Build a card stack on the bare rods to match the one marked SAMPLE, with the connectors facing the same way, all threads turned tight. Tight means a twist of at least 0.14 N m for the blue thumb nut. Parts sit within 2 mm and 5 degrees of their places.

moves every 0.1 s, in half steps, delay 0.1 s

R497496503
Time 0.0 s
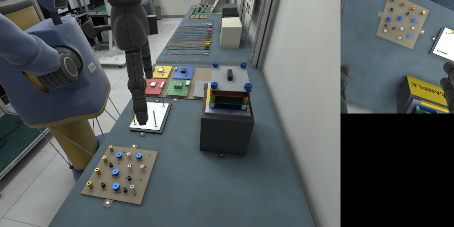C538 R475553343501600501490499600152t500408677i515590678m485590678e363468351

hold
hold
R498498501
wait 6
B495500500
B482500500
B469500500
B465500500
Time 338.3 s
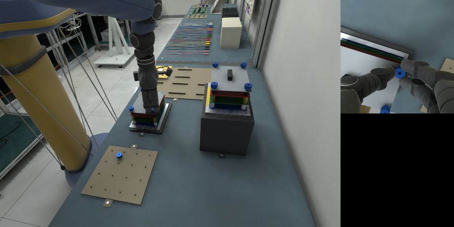C538 R472606399500600500504500400006t500485676i515515677m485513678e417480314

R499496503500540500500
R501496502500576500500e497496497
R502496499500594500500
R500496500500596500500
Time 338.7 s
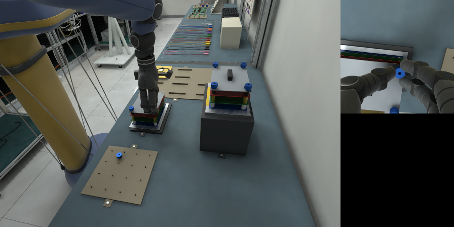C538 R472606399500600500467500406005t500486676i515514677m485514678e417480314

R500496500499596498500
R500496500499596498500
R500496500500596500500
R499496498500596500500e495498497
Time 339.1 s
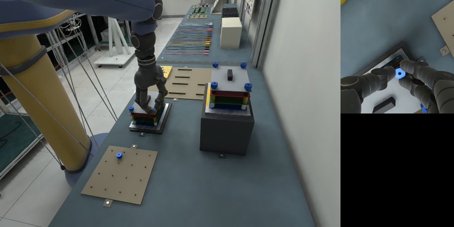C538 R473606398501600501412501452005t500486676i515514677m485514678e416482314

R497496499500596500500
R498496501500596500500
R497496499500596500500
R496496499500596500500
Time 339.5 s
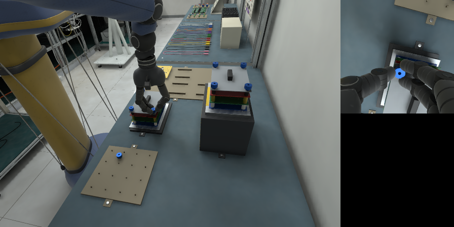C538 R473606397501600501403500522005t500486676i515514677m485514678e415482313

R496496501500596500500e495500497
R496496501500596500500
R496496501500594500500
R494496502500596500500
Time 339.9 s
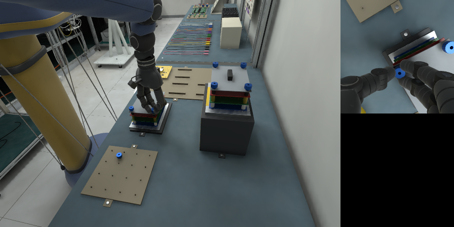C538 R472606397501600501442500581005t500486676i515514677m485514678e414483313

R494496502500598500500
R495496504500596500500e495500497
R495496504500596500500
R497496503500596500500
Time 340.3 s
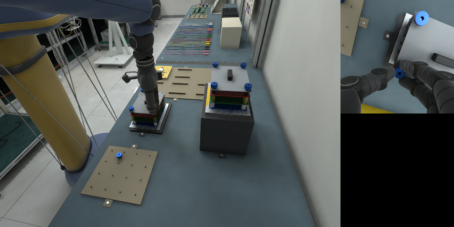C538 R471606397501600500510499599005t500485676i515513677m485514678e413483313

R497496505500596500500i500495498m500492497
R497496505500594500500e497502499
R497496505500592500500
R497496505500592500500
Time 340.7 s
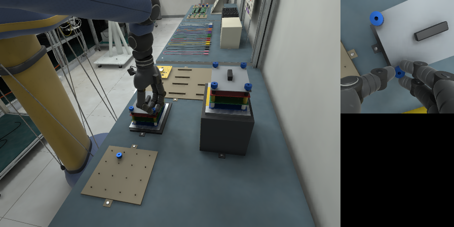C538 R471606397501600500573499568005t500485676i515513677m485513678e413485313

R497496505500592500500
R498496507500592500500e499498498
R500496506500592500500
R500494506500582500500
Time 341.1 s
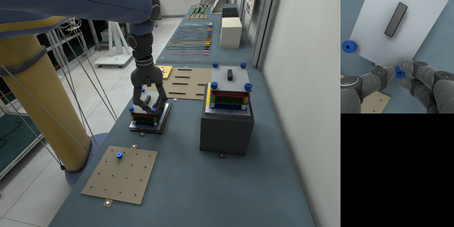C538 R471606397501600500600499505005t500485676i515512677m485513678e414485313

R499496504499550498500
R501496504499518498500
Ri500497499
R498498501500498500500
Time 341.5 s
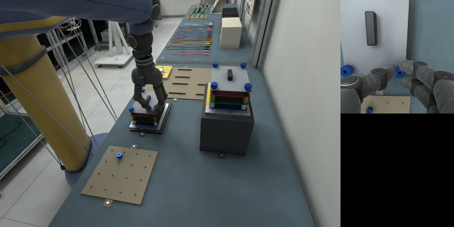C538 R471606398501600499597499474005t500485676i515512677m485513678e414486314

hold
R499496503
hold
hold
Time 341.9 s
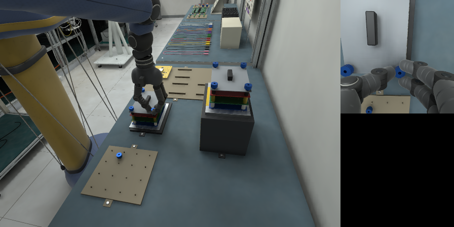C538 R470606398501600499597499476005t500486676i515513677m485513678e413486313

R499496503500498500500t500506498i500498499m500495498
R499496503500488500500t500501500i500499500m500499500
R498496501500456500500t500499500i500501500m500501500
R500494500502426499500t500498500i500503500m500503500
R500494500502410499500t500497500i500504500m500504500
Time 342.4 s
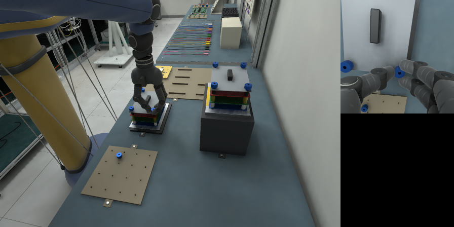C538 R471606398501600500600499499007t500484677i515514678m485514678e413486313

R498494501500408500500t500494500i500506500m500507500
R497496499500408500500t500494499e499490498
R499496498500408500500
R502496499499406498500t500498500
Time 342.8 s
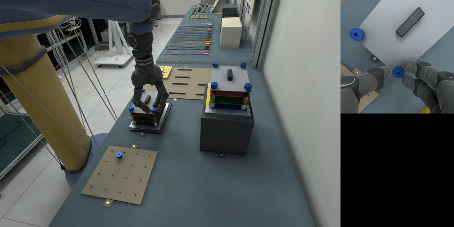C538 R471606397501600501578499563020t500477677i515520678m485521678e413484313

R500498500500406500500i500501500
R500496500498406501500
R501496502500404500500t500501500e505492503
R503498503500402500500
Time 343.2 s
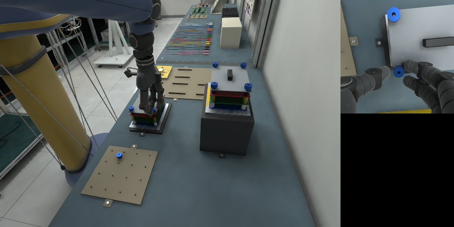C538 R472605397501600501518499598022t500476677i515521678m485522678e413483313

R506496506499404498500
R503498510499404498500
R504498511500404500500
R501498510500404500500e510496505
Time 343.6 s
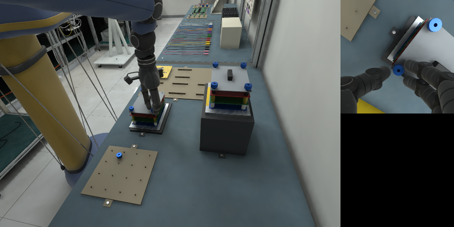C538 R473606398501600501447500585021t500477677i515521678m485522678e415484314

R497498509500404500500e507492502
R496498506499408498500e503494501
R495500504499440498500
R497498503
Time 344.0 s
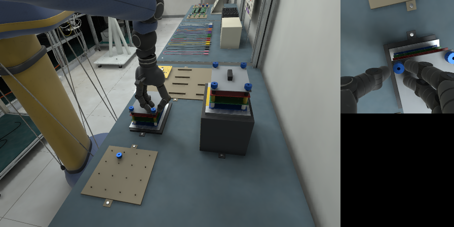C538 R473606399501600500406500533021t500477677i515521678m485522678e417482314

R496496501500498500500
hold
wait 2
R498498501t500504500i500498501m500496500
Rt500505500i500496501m500494500
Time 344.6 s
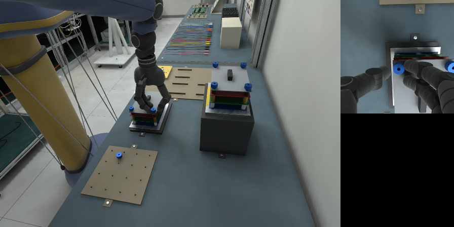C538 R473606399501600501404500529021t500477677i515521678m485521678e417482314

Rt500505500
Rt500505500i500494500m500494500
Rt500505500i500499499m500494500
Rt500505500m500494500
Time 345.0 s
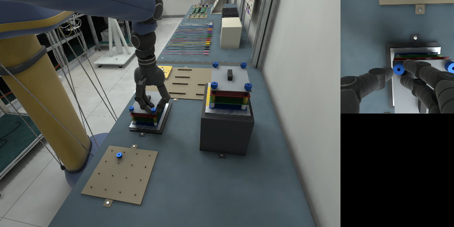C538 R473606399501600501404500530011t500483677i515518679m485515678e416482314

Rt500500499m500494500
Rt500504498i500495498m500497498
Rt500515493i500486495m500490495
Rt500525488i500479492m500484491
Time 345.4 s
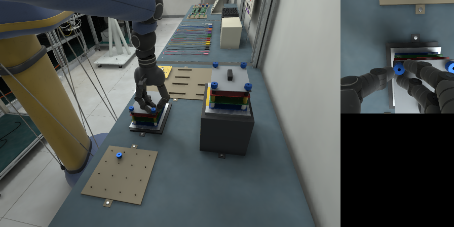C538 R473606399501600501404500530006t500485676i515519678m485508677e417482314

R498496501500502500500t500528485i500476490m500483491
R498496501500520500500t500526486m500489494
R499496498500540500500i500475489m500492496
R499496498500550500500
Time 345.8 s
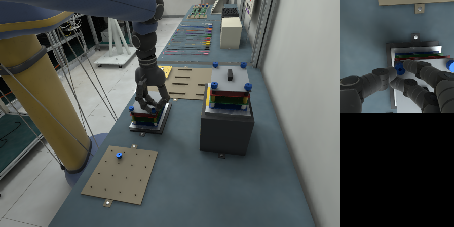C538 R473606399501600501408500539000t500488675i515519678m485498672e416483314

R499496498500552500500t500524487
R499496498500554500500
R497496499500554500500
R497496499498554501500
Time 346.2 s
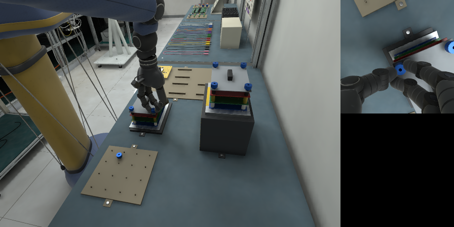C538 R474606398500600501430500572000t500488675i515519678m485498672e415483314

R497496499498552501500
R497496499499540498500
R498496501499526498500
R498496501500520500500e499492498
